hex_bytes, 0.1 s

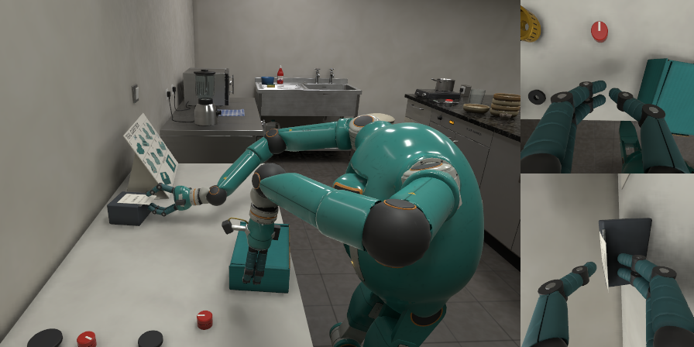R -372 562 1188, -99 13 8, 13 99 -1, 30, tips 0 -24 146, 12 23 146, -12 23 147. L -10 515 703, -15 99 -1, -3 0 100, 3, tips 0 11 145, 12 -9 146, -12 -9 146. Base. Camera 636, 1 36 93, 100 -2 0

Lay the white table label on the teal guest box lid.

800800800800800800D3C8008218008007E68008007DF800800800800800800800F81800800800800800800800800800800800800
